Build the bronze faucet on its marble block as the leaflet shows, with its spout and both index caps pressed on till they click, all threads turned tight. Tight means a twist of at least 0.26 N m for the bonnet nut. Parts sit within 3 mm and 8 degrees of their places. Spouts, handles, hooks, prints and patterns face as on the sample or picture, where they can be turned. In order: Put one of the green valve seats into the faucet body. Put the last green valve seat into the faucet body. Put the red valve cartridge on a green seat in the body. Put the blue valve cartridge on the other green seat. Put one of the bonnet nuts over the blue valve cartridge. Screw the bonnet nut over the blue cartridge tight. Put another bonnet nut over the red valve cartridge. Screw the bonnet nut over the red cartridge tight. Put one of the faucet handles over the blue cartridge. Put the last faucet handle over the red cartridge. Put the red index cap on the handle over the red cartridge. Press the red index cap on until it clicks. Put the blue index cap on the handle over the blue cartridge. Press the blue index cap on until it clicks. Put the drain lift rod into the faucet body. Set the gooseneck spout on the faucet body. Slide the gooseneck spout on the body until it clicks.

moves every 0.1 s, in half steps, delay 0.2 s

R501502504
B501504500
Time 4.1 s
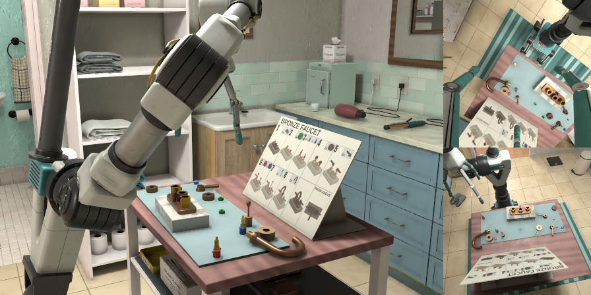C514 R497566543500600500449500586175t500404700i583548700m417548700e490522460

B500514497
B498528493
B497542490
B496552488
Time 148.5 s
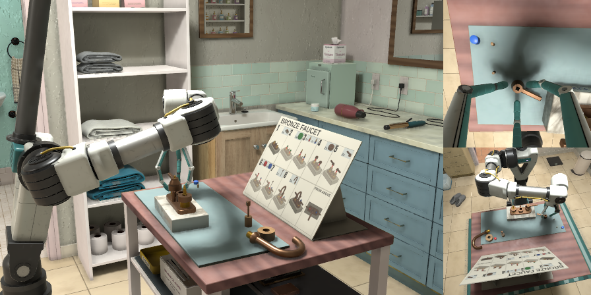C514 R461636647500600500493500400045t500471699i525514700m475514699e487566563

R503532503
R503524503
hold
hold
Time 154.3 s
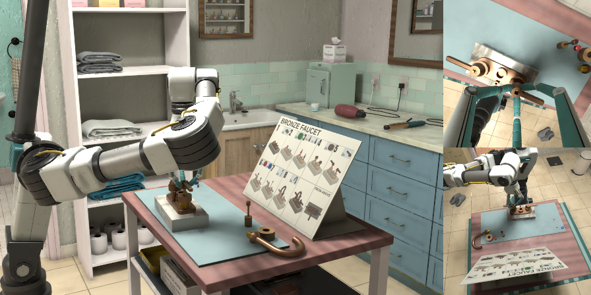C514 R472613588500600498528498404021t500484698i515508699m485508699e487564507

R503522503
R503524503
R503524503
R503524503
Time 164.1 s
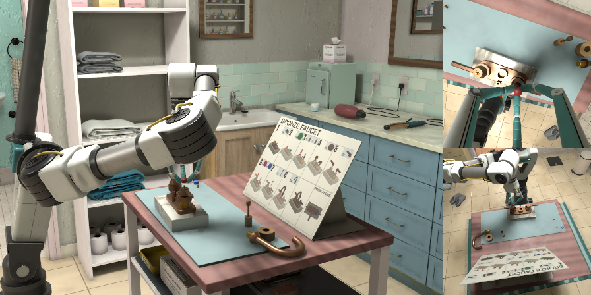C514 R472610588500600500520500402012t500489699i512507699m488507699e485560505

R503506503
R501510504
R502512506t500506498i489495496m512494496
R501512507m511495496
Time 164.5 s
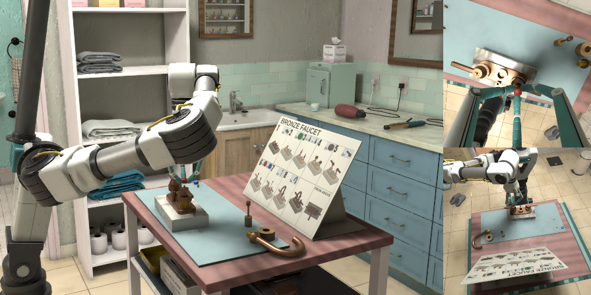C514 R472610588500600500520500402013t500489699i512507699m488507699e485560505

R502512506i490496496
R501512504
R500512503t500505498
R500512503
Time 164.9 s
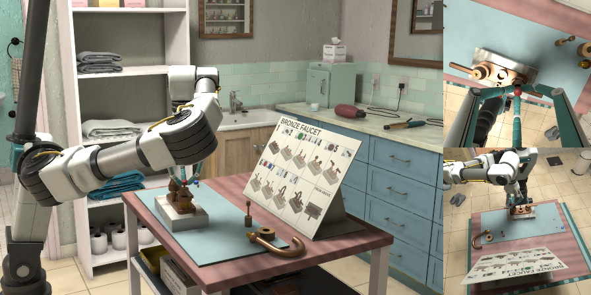C514 R472612589500600500520500402013t500489699i512507699m488507699e485561505

R503512503t500507498i489495496m512494495
R503512503i488494496m514493495
R503510503t500508498i487494496
Rt500508497
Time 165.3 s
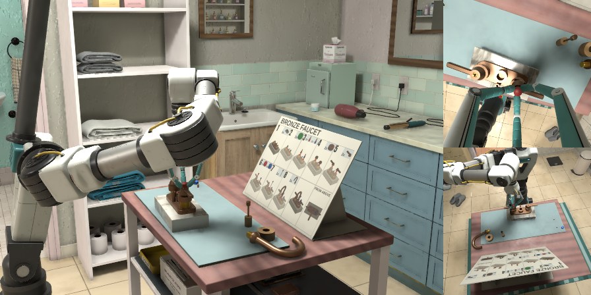C514 R472614589500600500520500402013t500489699i512507698m488507699e486562505

Rt500507497i488494496m513494495
hold
Rt500506498i489495496m512494496
Rt500507498i488494496m514493495
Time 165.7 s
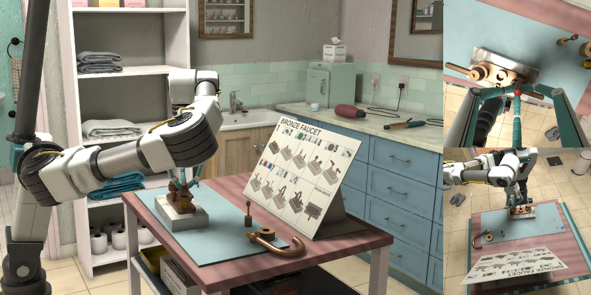C514 R472615589500600500520500402012t500490698i511507699m488507699e486562505

Rt500504499i494497498m507497498
Rt500501500i499500500m501500500
Rt500499500i501501500m499501500
Rt500498500i501501500m499501500
Rt500498500i502501500m498501500
Rt500497500i502501500m498501500
Ri502501500
Rt500496500
hold
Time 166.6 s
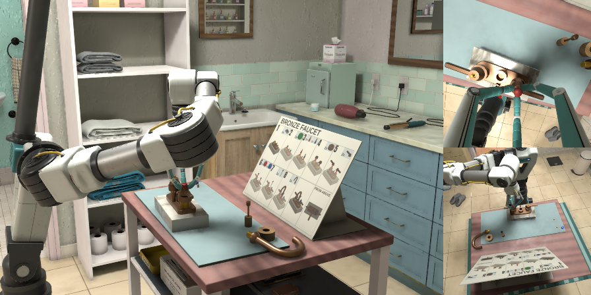C514 R472615589500600500520500402018t500487699i514508699m486508699e486562505

Rt500497500i501500500
R501496502t500498501
R501488502m499501501
R501482502
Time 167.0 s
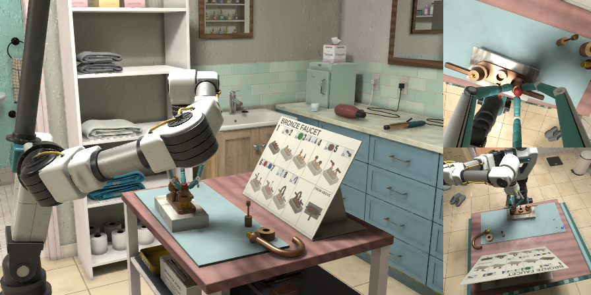C514 R472615589500600500520500402023t500482699i516509699m485509699e486562505

R501478502
R501482502
R501488502
hold
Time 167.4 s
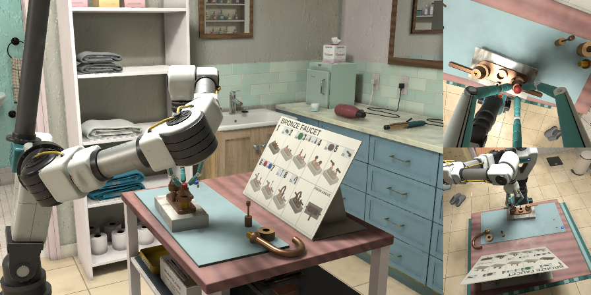C514 R472611588500600500520500402025t500481700i516509699m483510700e485561505

hold
hold
Rt500504500i499499501m503498500
Rt500506500i497498501m505497500
Rt500506500m505497500
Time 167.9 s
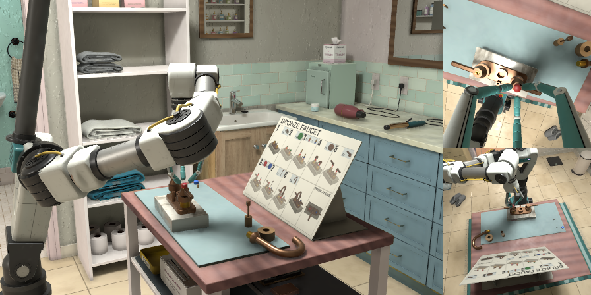C514 R472610588500600500520500402025t500481700i516509699m484510700e485561505

Rt500506500i495497500m505497500
Rt500506500i495497500m505497500
Rt500506500i495497500m505497500
Rt500506500i495497500m505497500
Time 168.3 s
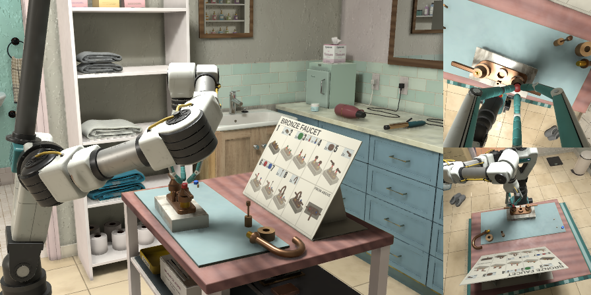C514 R472610588500600500520500402012t500489700i512507700m490506700e485561505

Rt500505500i495497500m505497500
R503504503i495497500m504497500
R503508503t500504498i496497498m505497498
R503512503t500507497i493496496m508495496
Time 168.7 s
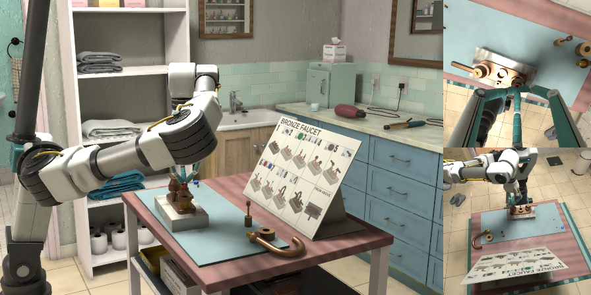C514 R472610588500600500520500402001t500495700i507504700m494504700e485561505

R501516504i493496497
R501518504
R503522503t500508498i491495497m509494497
R503526503e493500482
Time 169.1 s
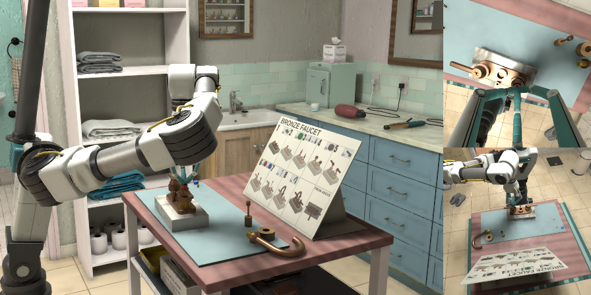C514 R472611588500600500520500402000t500495700i506503699m496503700e485561505

R503532503e493500480
R503534503
hold
hold
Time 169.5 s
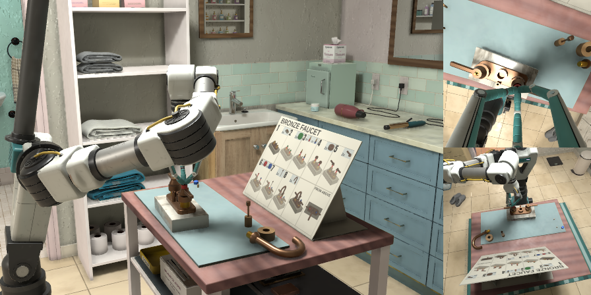C514 R472611588500600501520501402000t500496700i505504699m496504699e485561504

R504526502
R504516502
R504508502
R504500502
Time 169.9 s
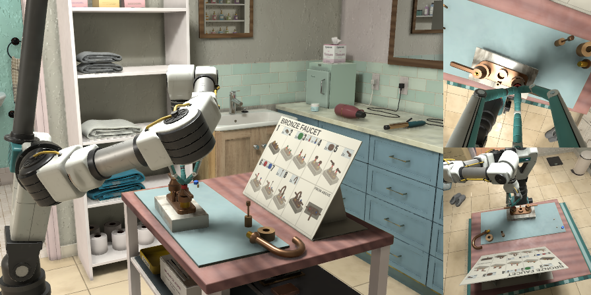C514 R472611589500600501520501402000t500496699i506504699m496504699e485561504

R501498502
hold
hold
hold
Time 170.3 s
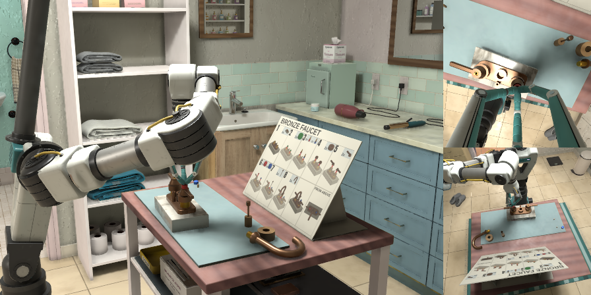C514 R473611588500600500520500402000t500496700i505504700m496504700e485561504

hold
hold
R502488506t500505498i494496497m507495497
R502474514t500496499i502500499m498500498
R503474544t500486499i510505499m489505499
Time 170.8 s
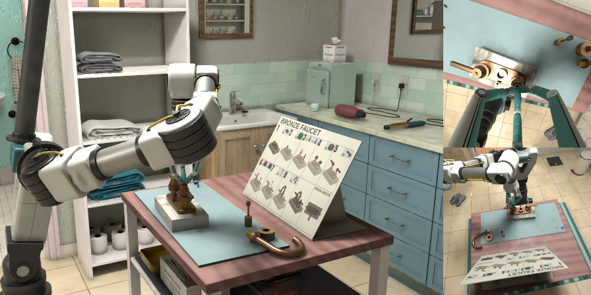C514 R472611588500600500520500402000t500496700i505504700m495504700e485560504

R504486576t500483500i513507500m486507500
R505508605e509474582
R506524621m494503500e508476596
R505536627
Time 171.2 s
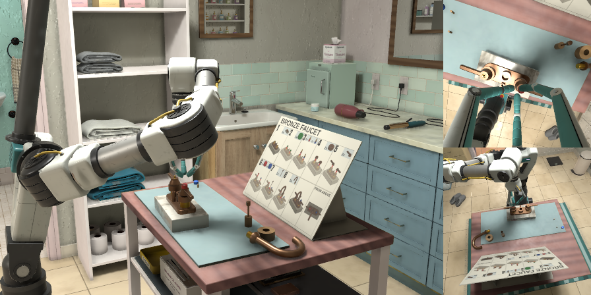C514 R473607594500600500520500402018t500484699i513507699m487508699e486558510

R504538628
R502542626
R505542627
R504542628
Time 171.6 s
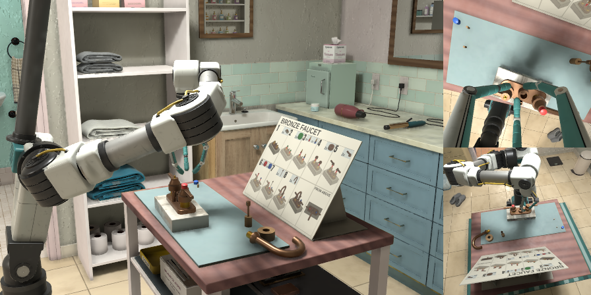C514 R473610611500600500520500402030t500478700i519510700m481511699e488556530

R504542628
R504542628
R505542627e474502603
R505540627
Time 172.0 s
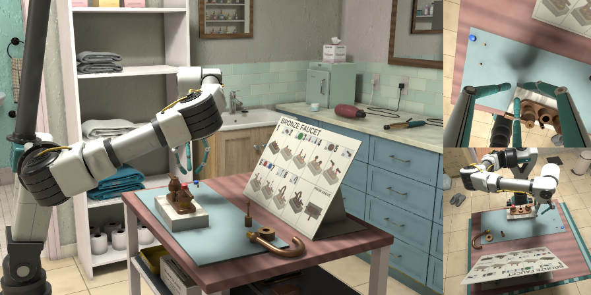C514 R474617635499600499520500402031t500478700i519510700m481511699e488558550

R504540628
R504542628
R505544627
R503548615
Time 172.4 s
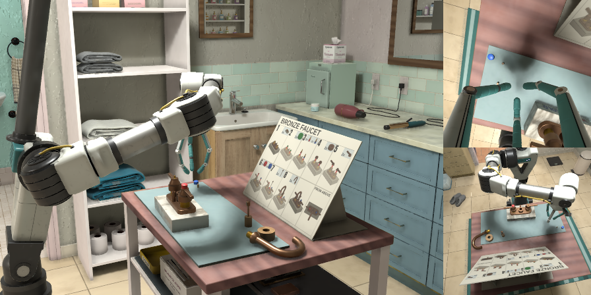C514 R475624656499600499520500402031t500478700i519510700m481511699e483562570

R503554600
R504554567
R505548537
R503532516
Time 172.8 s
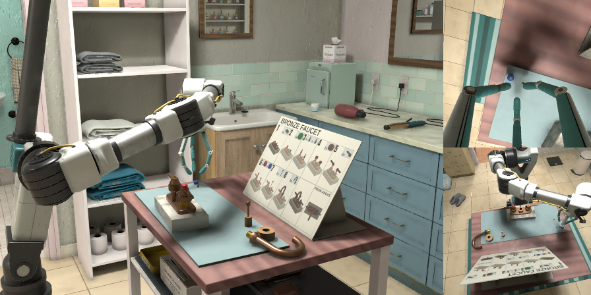C514 R475631675499600499520500402031t500478700i519510700m481511699e475568588

hold
hold
R503504503
hold
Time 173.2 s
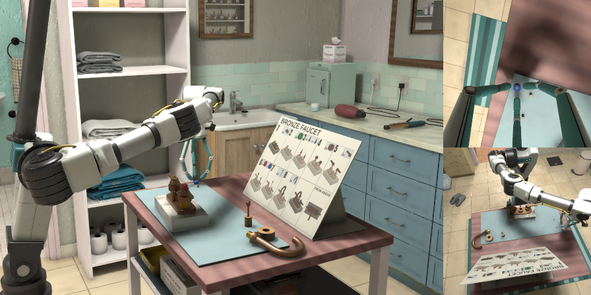C514 R476637680500600500520500402031t500478700i519510700m481511699e473571592

hold
R503512503
R503522503
R503528503
R502528506
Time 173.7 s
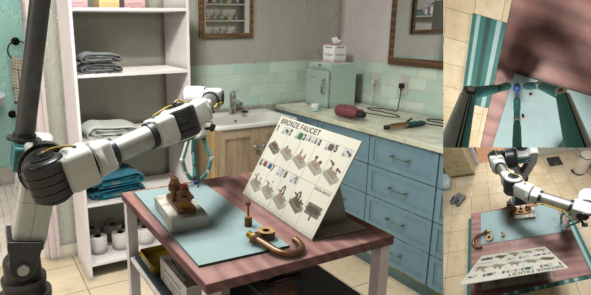C514 R476637680500600500520500402031t500478700i519510700m481511699e474572592

R502520506
hold
hold
hold
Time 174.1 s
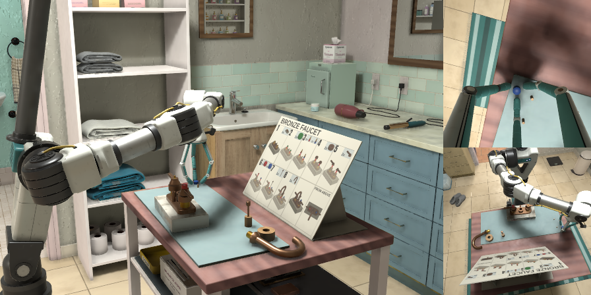C514 R476641680500600500520500402031t500478700i519510700m481511699e474573592

Rt500504500i497499500m502499500
Rt500506500i495498500m504498500
Rt500506500m504498500
Rt500505500i496497500m504498500
Ri497498500m504498500
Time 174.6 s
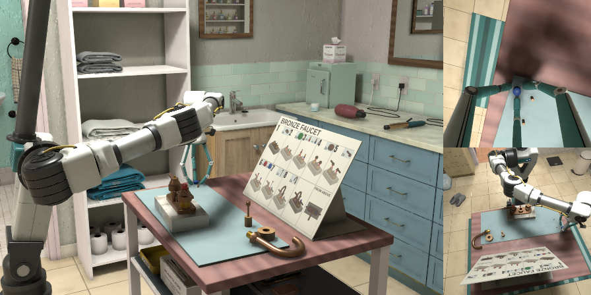C514 R476642680500600500520500402025t500482700i516510700m483510699e474574592

Rt500502499i498498499m502499499
Rt500507498i492496498m507496498
Rt500511496i488493495m512493495
Rt500511496i486492495m514492495
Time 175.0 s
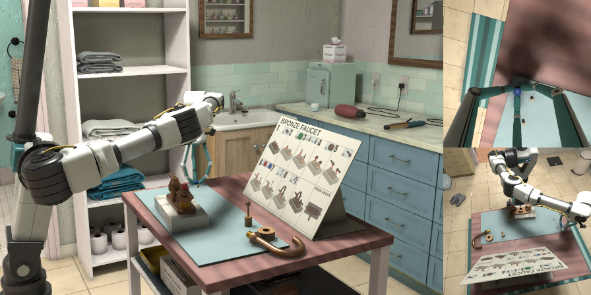C514 R476642680500600500520500402017t500486700i513507700m486508699e474574592

hold
hold
R501488502i486492494
R499470496
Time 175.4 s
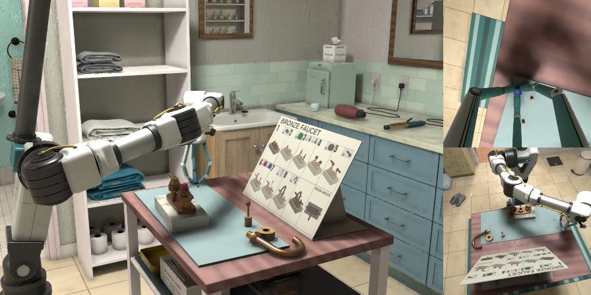C514 R476642680500600500520500402013t500489698i511507699m488507699e474574592

R496448474
R492436447
R487434417
R483440396
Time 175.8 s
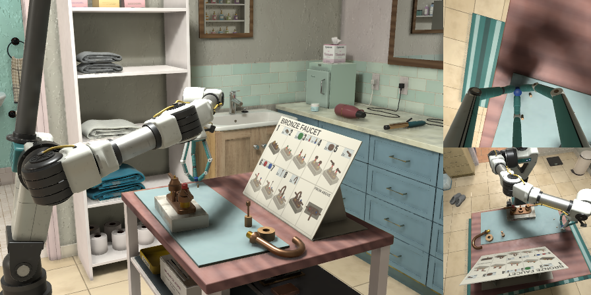C514 R475637678500600500520500402013t500489698i511507699m488507699e475571590

R481444385
R480448383e534444385
R481448382
R480448383
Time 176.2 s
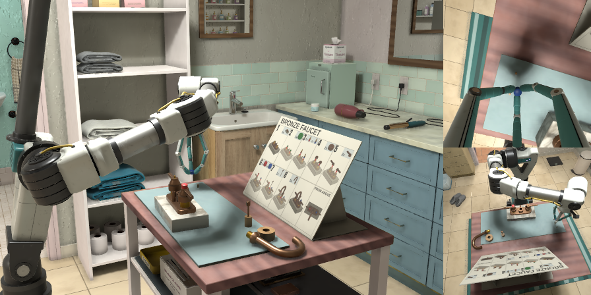C514 R472626662500600501520501402013t500489698i511507699m488507699e482563574

R479448382
R480448383
R480448383t500508498m514494495
R478448385
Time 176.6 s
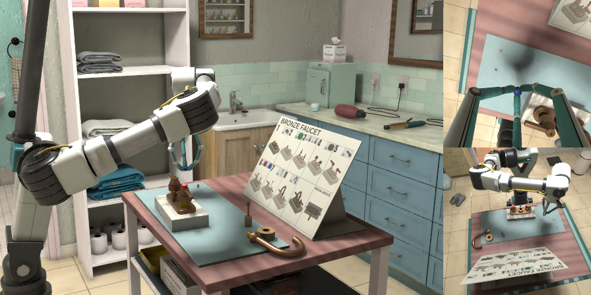C514 R469617642500600501520501402013t500489698i511507699m488507699e486557555

R481462391e495472392
R483480402
R490506432i486494495m513493495
R494526465
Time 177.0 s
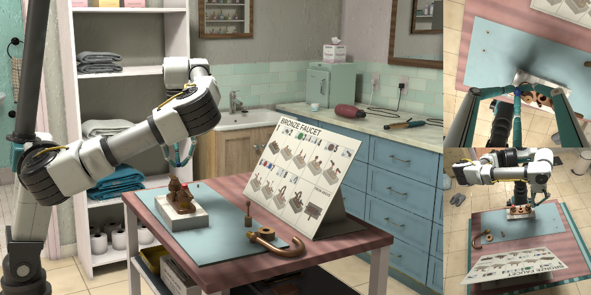C514 R465608621500600501520501402013t500489699i511506699m488507699e487553537

R501526492t500508497i487494495m512494495
R500518503t500507498i488494495m511494496
hold
Ri487493495m512494496
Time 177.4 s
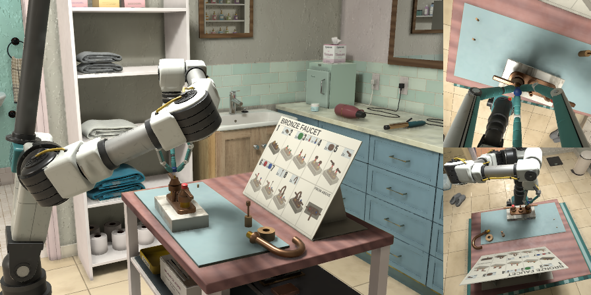C514 R463609612500600501520501402013t500489699i511507699m488507699e488554529

hold
hold
R503506503i488495496m512495496
R504508505
